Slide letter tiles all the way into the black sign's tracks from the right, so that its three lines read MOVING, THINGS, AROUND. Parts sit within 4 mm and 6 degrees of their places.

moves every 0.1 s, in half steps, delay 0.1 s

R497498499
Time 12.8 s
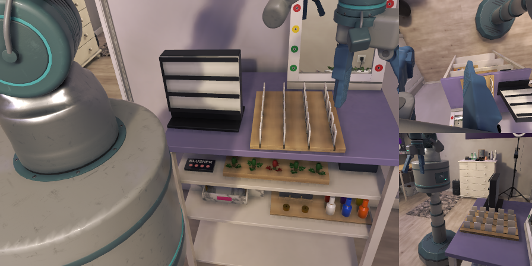C536 R555581372500600500420500560090e493444362

B504500500
B514500500
B522500500
B521500500
hold
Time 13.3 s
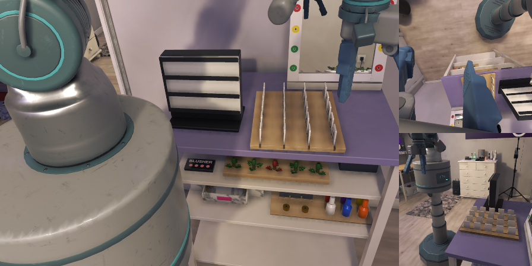C536 R559581377500600500420500560090e496444366

R492494494
hold
hold
R502500506
hold
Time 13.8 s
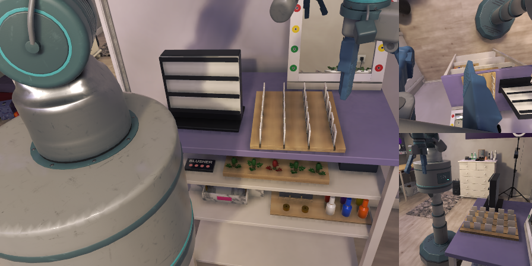C536 R560581378500600500420500560090e497444367

hold
hold
hold
hold
hold
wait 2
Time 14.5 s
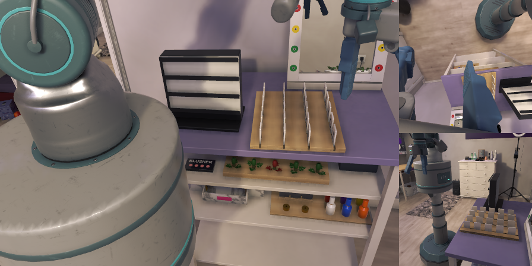C536 R560581378500600500420500560090e498444368

R496504499e503508501
R497514499e503520501
R497526499e503532501
R497536499e503540501
R496544499e505546503
R496552501e509550503
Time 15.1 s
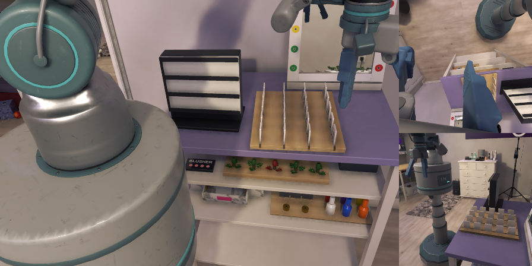C536 R560587378500600500420500560090e498450368

R496548501e507548502
R497544499e504546501
R497540499e502544499
R497538499e500544500
R496540501e503546501
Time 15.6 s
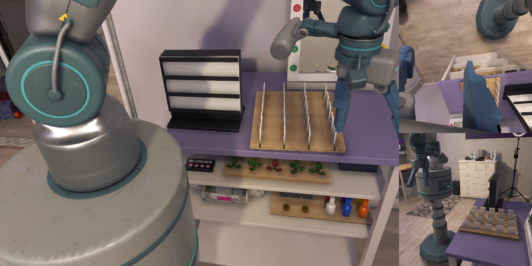C536 R560600378500600500420500560090e499462368

R496540501e503544501
R497540499e503544501
R497540499e502544499
R497538499e500544500
R496540499e503544501
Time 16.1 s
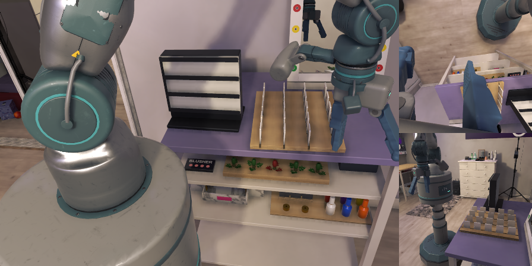C536 R560610378500600500420500560090e499473368

R497538499e503542501
R498538501e503542501
R498538501e503542501
R496538499e503542501
R497536499e500540500
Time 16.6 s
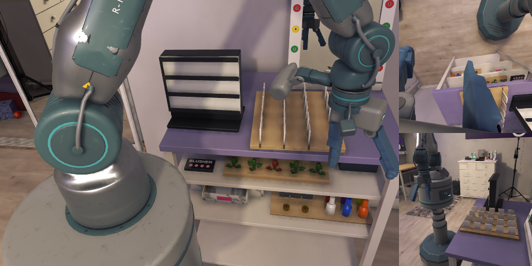C536 R560622378500600500420500560090e499484368

R497536499e500542500
R498536501e500542500
R498528501e496540499
R498518501e494528500
hold
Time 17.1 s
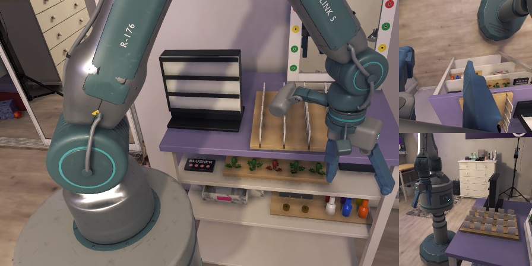C536 R560632378500600500420500560090e498495368

hold
R497498499
hold
hold
R495496510500502500460
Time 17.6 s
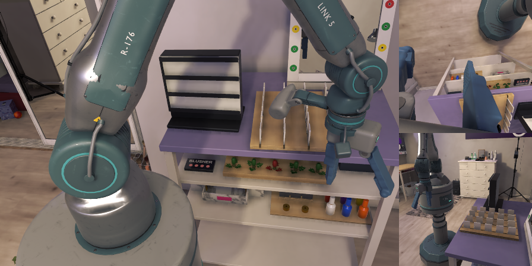C536 R560633378500600500420500560090e498496368

R490494522500506500460
R484492543500518500460
R479488557500534500460
R477486564500550500460
R477486564500560500468
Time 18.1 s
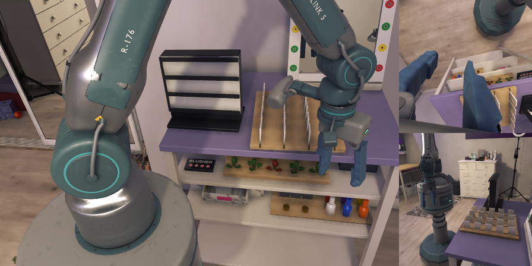C536 R557632387500600499429500571050e496496371

R479488564500566500500
R479488564502566499500
R479488564502566499500
R477488564502566499500
R477488564500566500500
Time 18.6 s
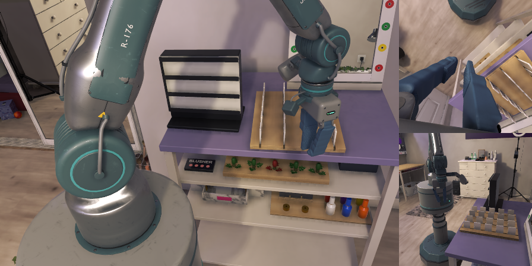C536 R553629402500600499474501597018e492495378

R479488564500566500500
R479490564502566499500
R478492562502566499500
R479492564500566500500
R479492566500566500500
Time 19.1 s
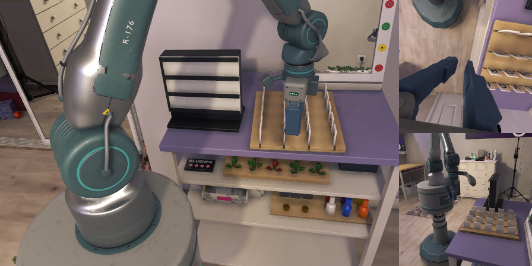C536 R547627419500600500535501594018e489495385

R477494564500566500500
R477496564501566497500
R479498564501566497500
R479500564500566500500
R479506564500566500500
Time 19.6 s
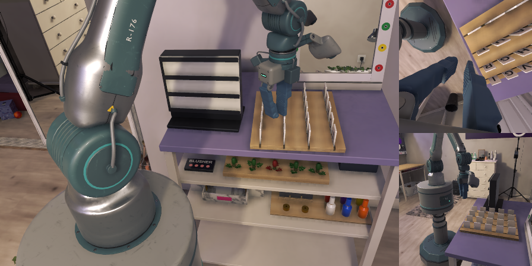C536 R541626439500600500586500552018e487497393

R479512564500566500500
R478518562500566500500
R479526559502562499500
R481540552502546499500
R486550542500528500500
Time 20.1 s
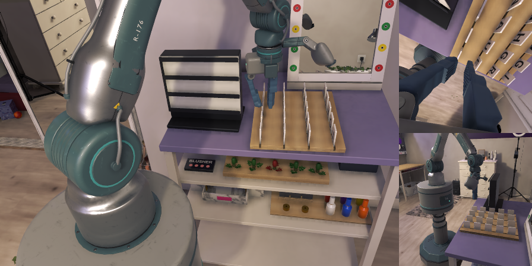C536 R536631456500600499600500494018e487502403

R492542526500514500500
R495528510
R497512499
hold
hold
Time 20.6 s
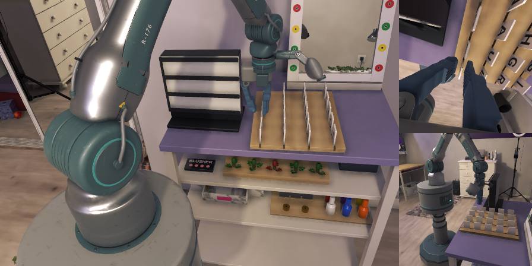C536 R534640462500600499598500480018e490508410

hold
hold
hold
R497494497
hold
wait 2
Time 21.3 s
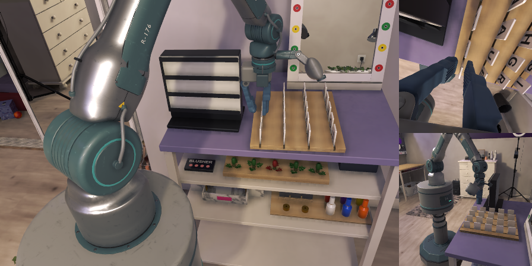C536 R534640461500600500598500481018e490508410

R503506501
R504516505
R504526505502498499500
R501534502
R500536500
R497536499
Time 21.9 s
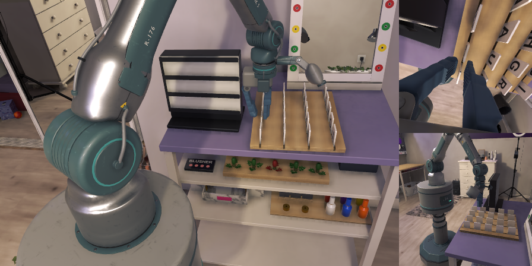C536 R535644462500600500598500481018e492511413

R496530499
R494522500
R496514499
R496506499
R497502499
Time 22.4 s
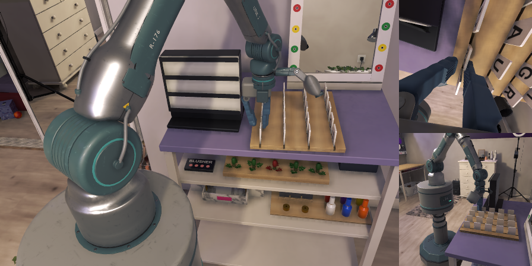C536 R534653463500600500598500482018e494515416

hold
R499498498500500500482
hold
hold
hold
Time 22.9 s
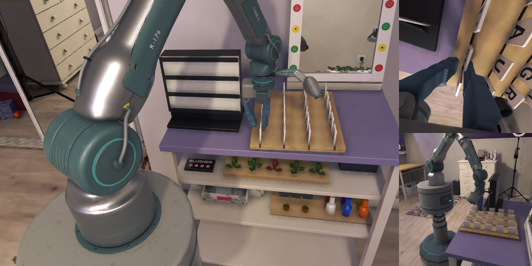C536 R534654463500600500598500482009e495515416

hold
hold
R499494498
R499484498
R499468498
R502450499499496498500
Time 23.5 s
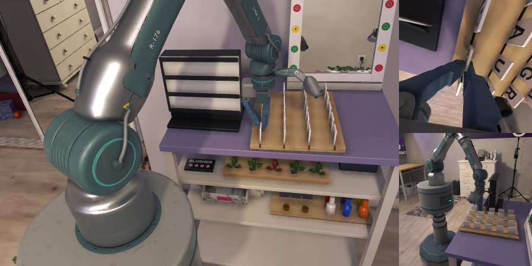C536 R534653463500600500598500482003e494514416

R506436498500492500500
R510436499500480500500
R515444499500470500500
R518454503500464500500
R520458502500464500500
